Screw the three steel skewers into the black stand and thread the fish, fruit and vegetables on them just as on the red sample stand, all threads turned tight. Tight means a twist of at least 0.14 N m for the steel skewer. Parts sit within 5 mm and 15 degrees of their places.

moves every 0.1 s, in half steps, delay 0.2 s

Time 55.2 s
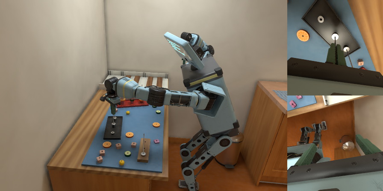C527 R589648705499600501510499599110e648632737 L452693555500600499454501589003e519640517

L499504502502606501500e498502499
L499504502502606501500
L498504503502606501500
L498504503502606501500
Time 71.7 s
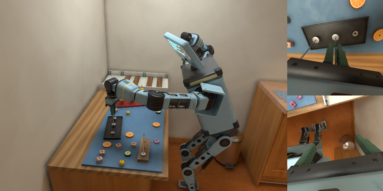C527 R589648705500600501511499599110e647632737 L452695555500600499467500406012e518645516

hold
hold
L500500500500454500500
L500500500500410500500
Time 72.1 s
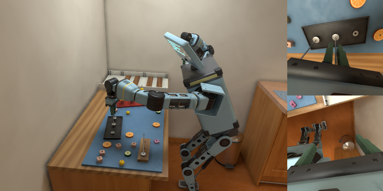C527 R589648705500600501511499599110e647632737 L452695555500600500467500406012e518645516

L500500500501394498500e503490499
L500500500501392498500
L500498500500392500500
L500500500500392500500
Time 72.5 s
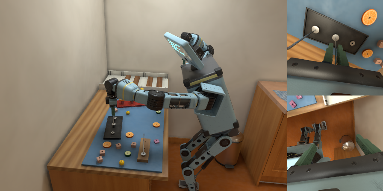C527 R589648705499600501511499599110e647632737 L452695555500600500539500408012e518644516

L500500500500392500500
L500500500501392498500
L500500500501392498500
L500500500500392500500
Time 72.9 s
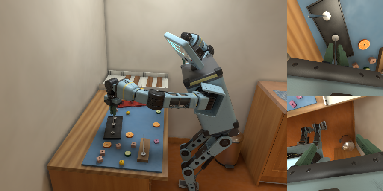C527 R589648705499600501510499599110e647632737 L452695555500600500594500465012e518643516

L500500500500392500500
L501500498500392500500e500492500
L501500498501392498500
L500500500501392498500
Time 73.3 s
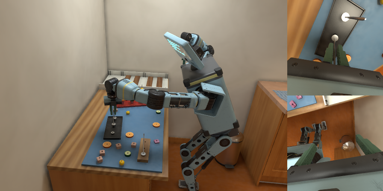C527 R589648705499600501510499599110e647632737 L452695555500600500590500544012e518643516

L500502500500392500500
L499500502500394500500
L500498500501394498500e501490503
L500500500501392498500
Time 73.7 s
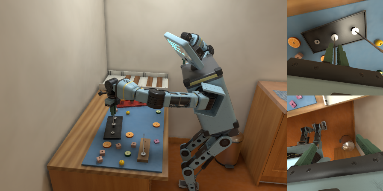C527 R589648705500600501511499599110e647632737 L452695555500600500530500595012e518642516

L500500500498392499500
L500502500498392499500
L500500500500392500500
L500500500501392498500
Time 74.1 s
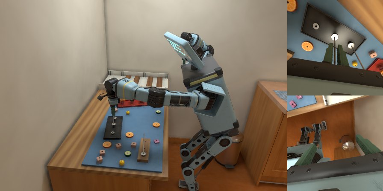C527 R589648705500600501510499599110e647632737 L452695555500600500451500587012e519640517

L500500500501392498500
L500500500501392498500e502488501
L502500501500392500500
L502500501498394499500
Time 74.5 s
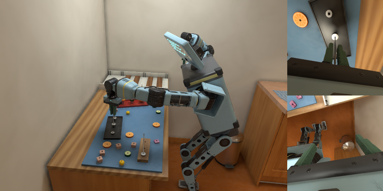C527 R589648705500600501511499599110e647632737 L452695555500600500403500524012e519639517

L500498500501392498500
L500500500501398498500
L500500500500438500500
L500502500500478500500
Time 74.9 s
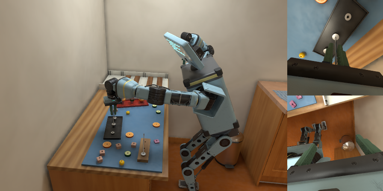C527 R589648705500600501511499599110e647632737 L452695555500600500415500448012e519637517

hold
L501500498500500500488
hold
hold
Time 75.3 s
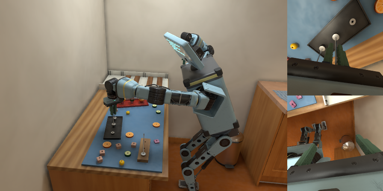C527 R589648705500600501511499599110e647632737 L452695555500600500420500440012e519637517

hold
L502500501501508498500
L502500501501546498500
L502500501500588500500
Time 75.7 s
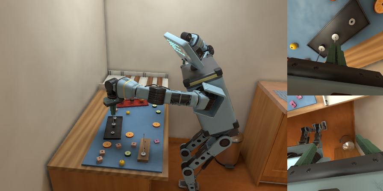C527 R589648705500600501510499599110e647632737 L452695555499600500420500440003e519637517

L502500501500606500500
L502500501500610500500
L502500501500610500500e499502502
L502500501499610502500
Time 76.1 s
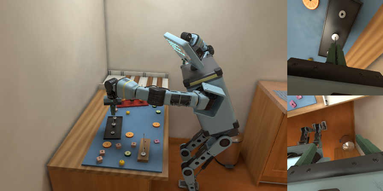C527 R589648705500600501510499599110e647632737 L452695555500600500401500510003e519639517

L501500503499610502500
L499500502499608502500
L499500502501610503500
L499500502501610503500
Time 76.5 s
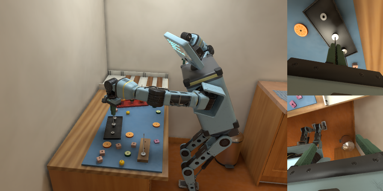C527 R589648705500600501510499599110e647632737 L452695555501600500440501580003e518640517

L499500502501608503500
L499500502502610504500
L499500502502610504500e503500492
L499498502502610504500
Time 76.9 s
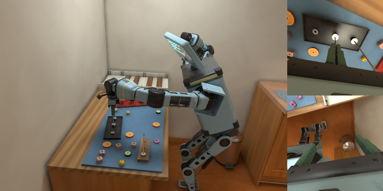C527 R589648705499600501510499599110e647632737 L452695555501600499508501600003e518641517

L498498503502610504500
L499498504503610502500
L501498503503610502500
L501498503502610501500
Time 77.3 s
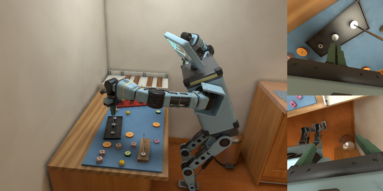C527 R589648705499600501510499599110e647632737 L452695555500600499585500553003e518642516

L501498503502608501500
L501498503502610501500
L501498503502610501500e502498497
L501498503502610501500
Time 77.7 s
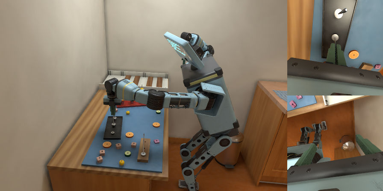C527 R589648705500600501510499599110e647632737 L452695555500600499599500484003e518644516

L499498502501610503500
L499498502501602503510
L499498502501562503509
L500500500501522503500
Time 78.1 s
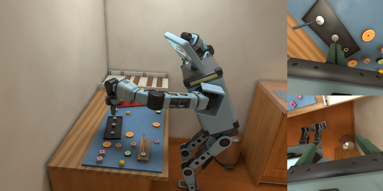C527 R589648705499600501510499599110e647632737 L452695555501600500548500412009e518644516

hold
L498502499
hold
hold
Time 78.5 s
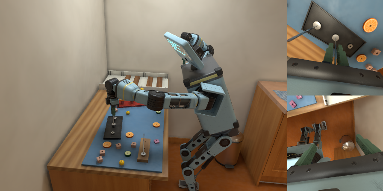C527 R589648705499600501511499599110e647632737 L452695555499600500539500408012e518644515

hold
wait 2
L500500500501460498500
L500500500501418498500
L500500500500404500500
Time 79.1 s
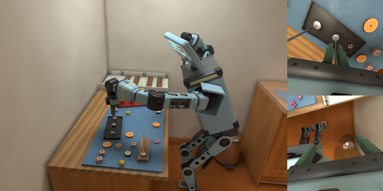C527 R589648705499600501511499599110e647632737 L452695555500600500550500413012e518644516

L500500500500402500500
L500500500501402498500e502490501
L500500500501402498500
L500498500500402500500
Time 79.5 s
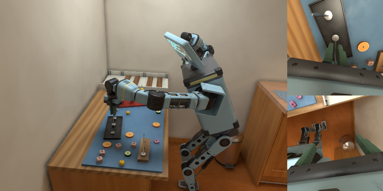C527 R589648705499600501511499599110e647632737 L452695555500600500592500461012e518644515

L500500500500402500500
L500500500501402498500
L500500500501402498500
L500500500499402497500
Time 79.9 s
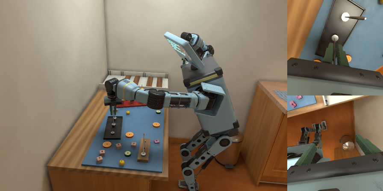C527 R589648705499600501511499599110e647632737 L452695555500600500594501533012e518643516

L500500500500408500530
L500500500502438504500
L500500500506472509500
L500500500509484516500
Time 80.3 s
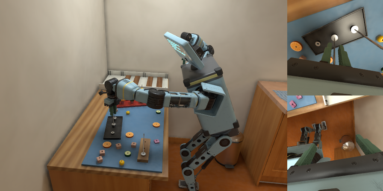C527 R589648705500600501511499599110e647632737 L452695555499600500552500586026e518642516

L497498501510482521500e518492457
L497498501511478522500
L499498502510476524500
L498500499509476526500
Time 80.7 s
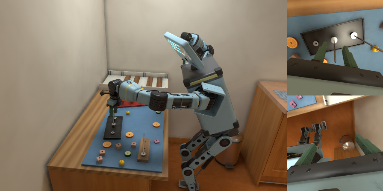C527 R589648705499600501510499599110e647632737 L451695555486599505538501592042e521642509

L497498501508478527500
L498498499506478526500
L498498499506476526500
L497500498505476528500
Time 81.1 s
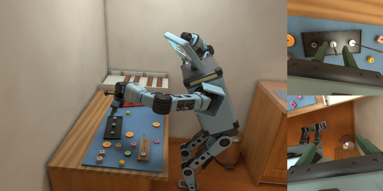C527 R589648705499600501511499599110e647632737 L451695555463593506519501598042e527641499

L497504498503476527500
L498514499502476526500
L499528497501476527500e501510496
L499542497499478526500e496514502
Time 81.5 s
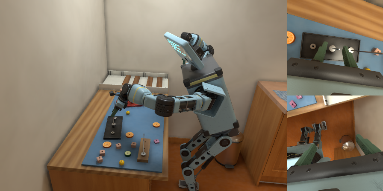C527 R589648705499600501511499599110e647632737 L450696555444583500501501600042e529642495

L499550497497478525500
L500554500498482520500
L502560501499488516500
L500548500500492510500
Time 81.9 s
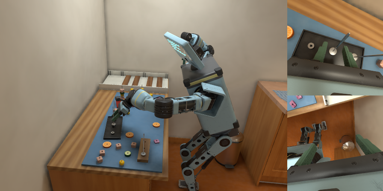C527 R589648705499600501511499599110e647632737 L450705554432573490486501599042e528645496

L501540498
L500522500
hold
L500500500
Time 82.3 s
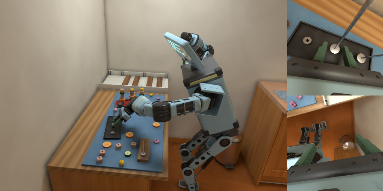C527 R589648705499600501510499599110e647632737 L450714554428568486482500598042e526652498

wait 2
L498500499
L498500499500500500460
L498500499500500500460
L498500499500500500461
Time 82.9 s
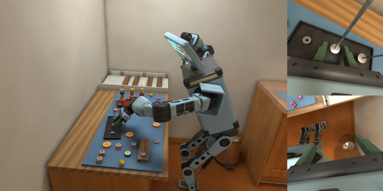C527 R589648705499600501510499599110e647632737 L450715554428568487482500598039e526653498

hold
hold
L500500500500510500500
L500498500499524502500e514488480
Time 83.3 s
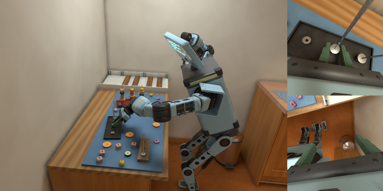C527 R589648705499600501511499599110e647632737 L450715554428568487482500598026e526653498

L500498500499532502500
L499498502499536502500
L499498502499536502500
L502498501499536502500
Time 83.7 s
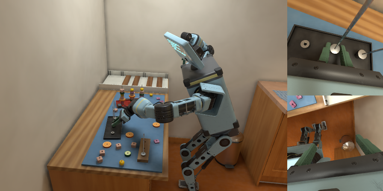C527 R589648705499600501511499599110e647632737 L450715555427568500500500600026e528651494

L502498501500536500500
L501498503500534500500
L499496502499530502500
L502498501499528502500
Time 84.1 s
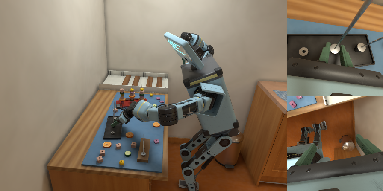C527 R589648705499600501510499599110e647632737 L450715555430569520528500596027e534651487

L502498501500524500500e506486495
L502498501502520501500
L500498500501514503500
hold
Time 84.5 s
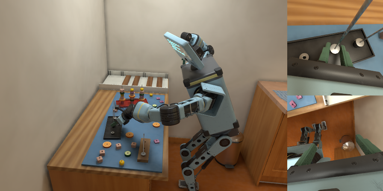C527 R589648705500600501511499599110e647632737 L450715555434569530542500591027e535649486

L500498500500502500500
hold
hold
L499498502500502500516
hold
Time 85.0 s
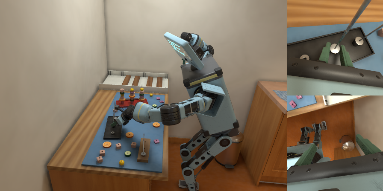C527 R589648705500600501511499599110e647632737 L450715555435568533546501589026e536649485

hold
L500502500500500500500
hold
hold
L515490493
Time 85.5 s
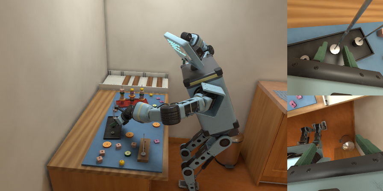C527 R589648705500600501511499599110e647632737 L450715555435568533546501589042e536648485

L529478483
L541464465496498495500e538474466
Re500500500 L550456449494494488500e548464463
L552450436493492483500e553472462
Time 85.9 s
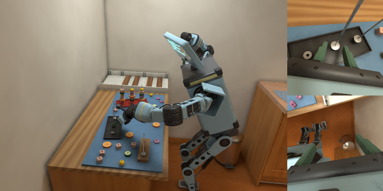C527 R589648705500600501510499599110e647632737 L454711553435569533546501589042e538648482

L552450424489490478500e558492458
L550450420488488475500e554494464
L553454420489488473500
L550446420488490475500
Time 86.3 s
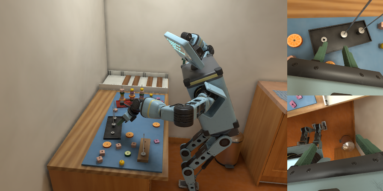C527 R589648705500600501510499599110e647632737 L465700538443579524540501592042e550643474

L552448422489490473500
L551450419489488473500
L551452419489486473500
L554454416491486472500e524514487
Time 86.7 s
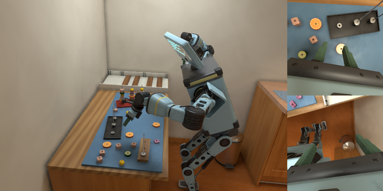C527 R589648705499600501511499599110e647632737 L476689521457589514532500595042e561642468

L554456416492488470500
L556464412493488468500
L558468413493486471500
L557478415493486471500
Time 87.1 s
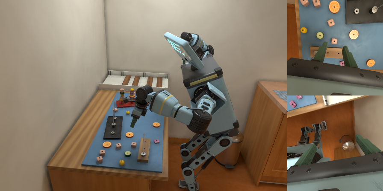C527 R589648705499600501510499599110e647632737 L490678501478598505522500598042e568644464

L551486423495488472500
L538494441496490478500
L526498459496494485500
L514498480
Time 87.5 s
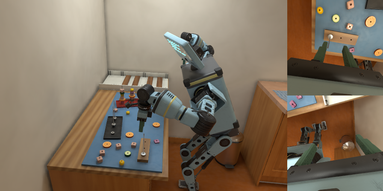C527 R589648705499600501510499599110e647632737 L501675485497600501513499599042e572646462

hold
hold
hold
L498504499500494500480
L498506499500486500500
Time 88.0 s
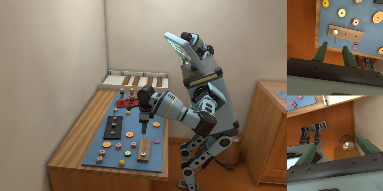C527 R589648705499600501510499599110e647632737 L503675483500600500512500599042e572646462

L500508500500480500500
L500510500500476500500
L500512500500476500500
L500516500501480498500
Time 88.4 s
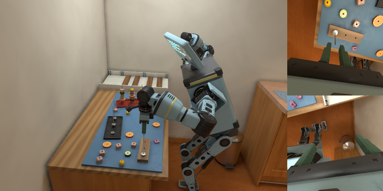C527 R589648705500600501510499599110e647632737 L502676483500600500501500600022e572647462

L500530500501488498500
L500546500500494500500
L499556502
L500558500
